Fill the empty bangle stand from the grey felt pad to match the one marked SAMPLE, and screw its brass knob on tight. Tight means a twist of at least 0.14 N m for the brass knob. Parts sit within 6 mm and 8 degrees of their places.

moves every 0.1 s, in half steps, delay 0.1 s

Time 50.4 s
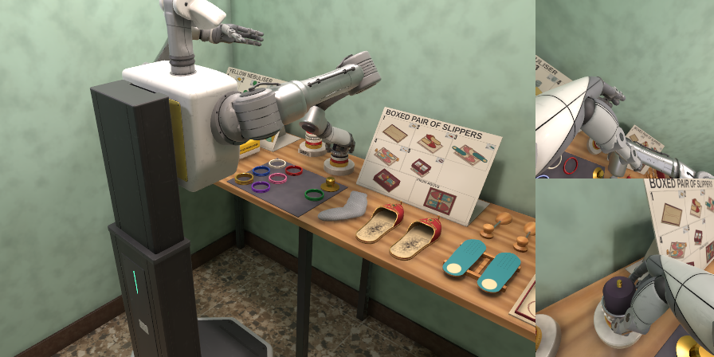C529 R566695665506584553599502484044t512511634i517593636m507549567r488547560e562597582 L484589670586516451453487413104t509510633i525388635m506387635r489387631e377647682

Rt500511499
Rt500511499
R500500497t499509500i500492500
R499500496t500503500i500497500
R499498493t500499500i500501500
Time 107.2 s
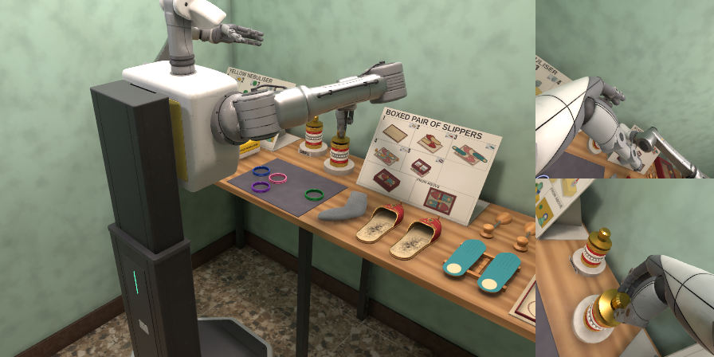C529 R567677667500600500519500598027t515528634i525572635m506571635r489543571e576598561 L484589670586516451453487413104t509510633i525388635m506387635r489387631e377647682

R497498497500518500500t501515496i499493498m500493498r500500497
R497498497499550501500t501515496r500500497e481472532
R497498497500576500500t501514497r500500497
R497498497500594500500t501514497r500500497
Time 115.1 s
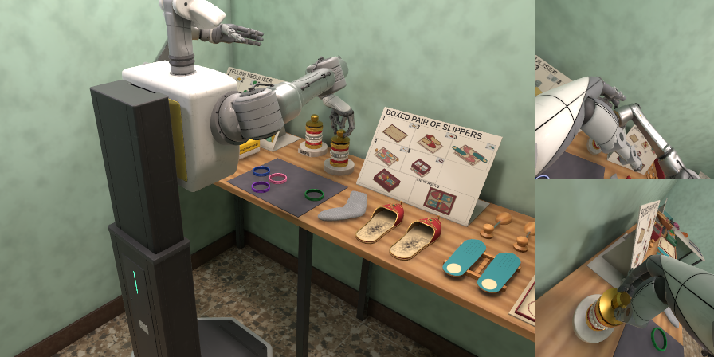C529 R567678667500600500576500435025t515530634i526571635m507571635r488547560e540605600 L484589670586516451453487413104t509510633i525388635m506387635r489387631e377647682

R497496494500522500500t501514496
Rt501514496
Rt501514496
Rt501514496
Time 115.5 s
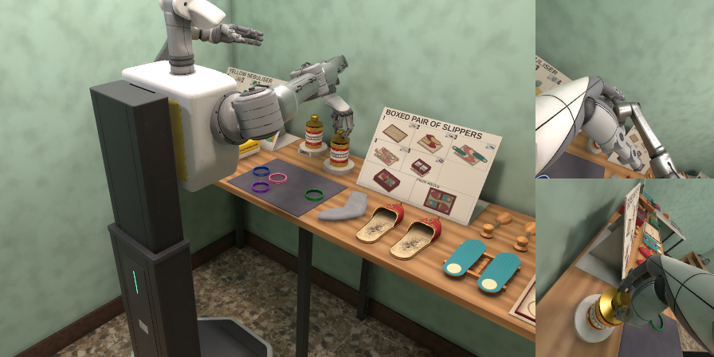C529 R567678668499600500563500422024t515530634i526571635m507571635r488547560e529610605 L484589670586516451452487413104t509510633i525388635m506387635r489387631e377647682

R499498493t501514496
Rt501514496
Rt501514496
Rt501514496
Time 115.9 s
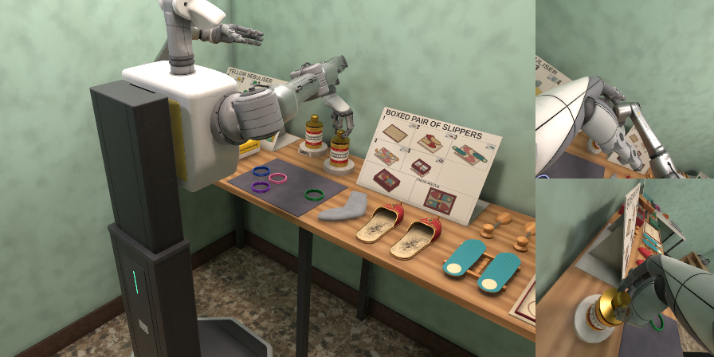C529 R567678667500600500563500422025t515530634i526571635m507572636r488547560e529610605 L484589670586516451452487413104t509510633i525388635m506387635r489387631e377647682

Rt501508498i499496499m500495499
Rt500501500i500499500m500499500
Rt500499500i500501500m500501500
hold
Rt500499500i500501500
Ri500501500m500501500
R497496491t499496500i500504500m500504500
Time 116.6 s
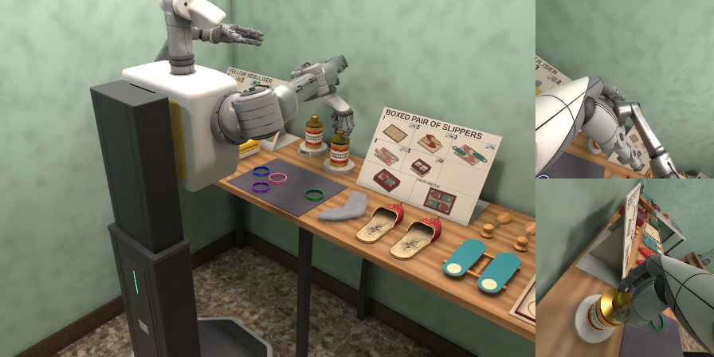C529 R567678668500600500563500422028t515529634i526573636m507574636r488547560e529610605 L484589670586516451453487413104t509510633i525388635m506387635r489387631e377647682

Rt499496500i500505500m500505499r500498504
Rr500499505
Rm500501500r500499506
R499498493500492500500t500499500r501499506
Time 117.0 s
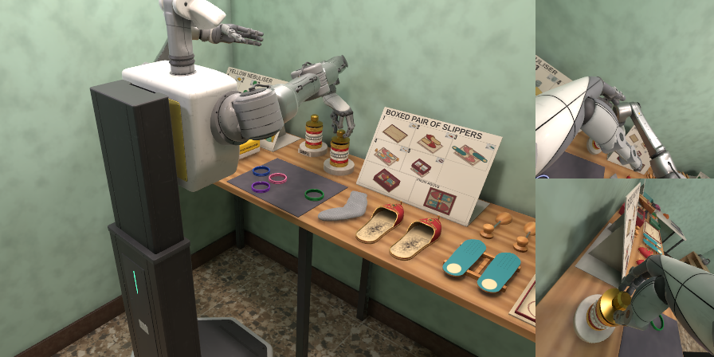C529 R567678668500600500563500422037t514525634i526578636m507578635r488546564e530610605 L484589670586516451453487413104t509510633i525388635m506387635r489387631e377647682

R499498493500476500500r501499505
R499496493500460500500r501498504
R499496493500454500500
R499496496501450501500
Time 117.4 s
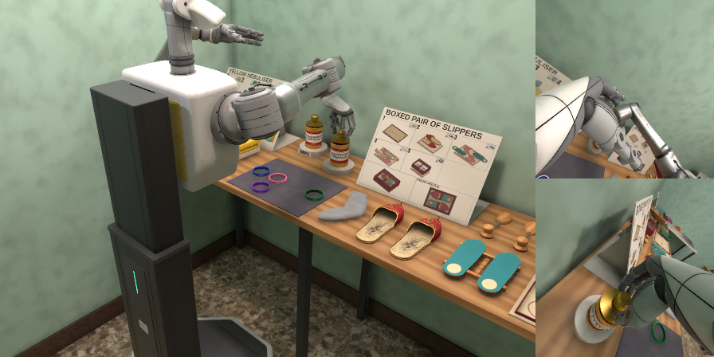C529 R567678667500600500577500436037t514524634i526578636m507578636r490544570e538606601 L484589670586516451452487413104t509510633i525388635m506387635r489387631e377647682

R500496497501432501500r500500501
R500496497500410500500
R500498494500398500500
R499498493500394503500
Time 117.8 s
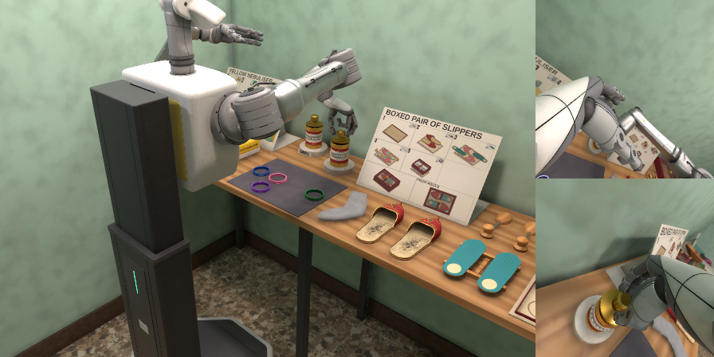C529 R567678668501600500599499484037t514524634i526578636m507578636r490543571e551597592 L484589670586516451452487413104t509510633i525388635m506387635r489387631e377647682

R500496494500394503500
R501496496501394501500
R501498496501394501500
R501498496501396501500
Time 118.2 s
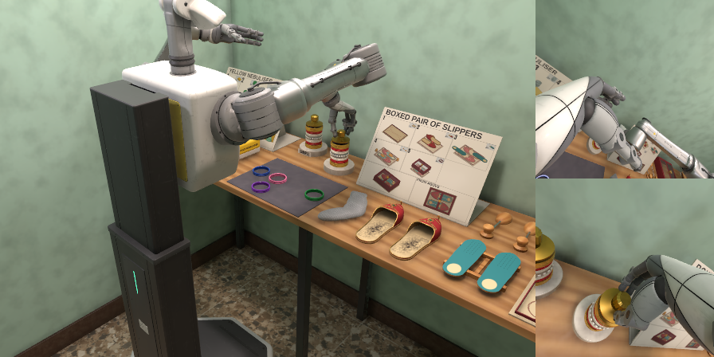C529 R566678667500600499582500557037t514524634i526578636m507578636r490543571e565590577 L484589670586516451452487413104t509510633i525388635m506387635r489387631e377647682

R501500496500402503500
R503498497501410504500
R506498497503430503500
R507498499504464501500
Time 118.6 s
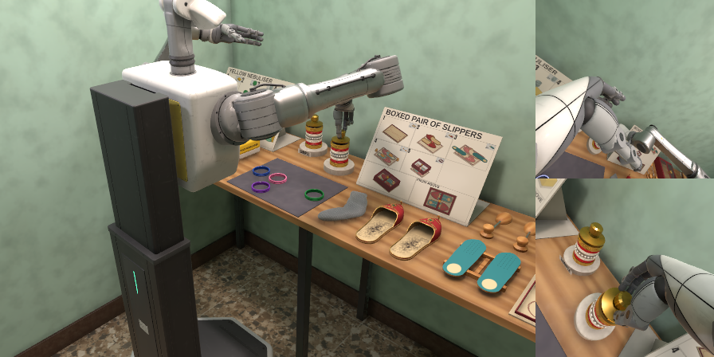C529 R566678667501600498535502594037t514524634i526578636m507578636r490543571e574594564 L484589670586516451452487413104t509510633i525388635m506387635r489387631e377647682

hold
hold
R500496497501500501500
hold
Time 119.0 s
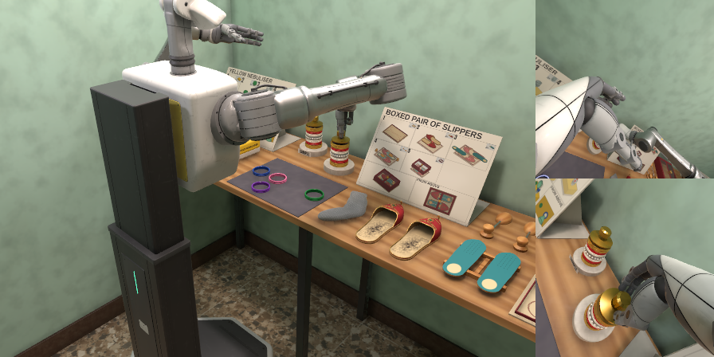C529 R567678667500600500520500598037t514524634i526578636m507578636r490543571e576598561 L484589670586516451452487413104t509510633i525388635m506387635r489387631e377647682

hold
Rt500503500i500496500m500496500
Rt501504500i500494500m500495500
Rt501504500m500494500
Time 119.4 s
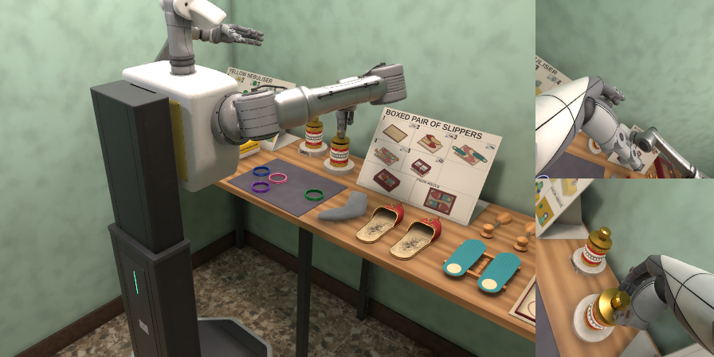C529 R567677667500600500519500598034t514525634i526576636m507576636r490543571e577599561 L484589670586516451452487413104t509510633i525388635m506387635r489387631e377647682

Rt501504500i500494500m500494500
Ri499499500m500494500
Rt500499500i499498499m500499499
R499500496t500505499i499496499m500497498r500500499
Rt501511497i499493498m500495497r500500497
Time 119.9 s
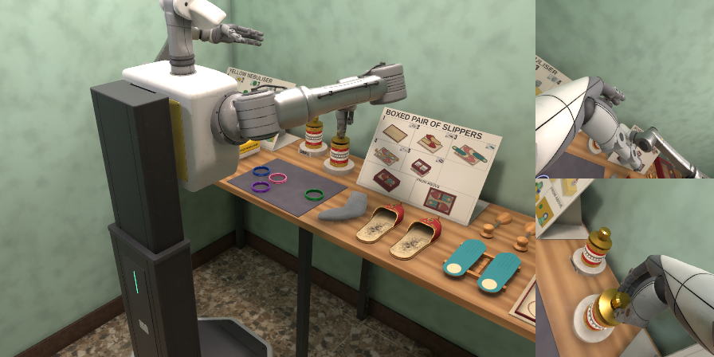C529 R567677667500600500519500598028t515528634i526572636m507571636r490543571e577599561 L484589670586516451453487413104t509510633i525388635m506387635r489387631e377647682

R499498496500516500500t501511498
R496498496500546500500t500511497i499493498m500494498r500500497e484472527
R497498497500574500500t500511497r500500497
R497498497500592500500t500512497i499492498m499493498r500500497
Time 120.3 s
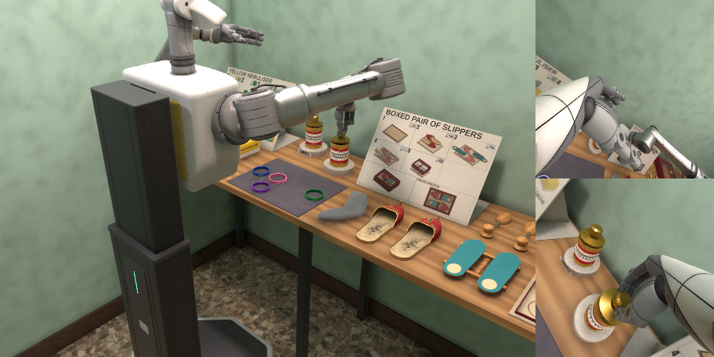C529 R567678667500600500532500595025t515530634i526572635m507571635r490544568e575596563 L484589670586516451453487413104t509510633i525388635m506387635r489387631e377647682

R497496500499602499500t500513497i499491498m499492498r500500497
R497496500500606497500t500513497r500500497
R497496500500608497500t500513497r500501497
R497496500500608497500t500514496r500501497
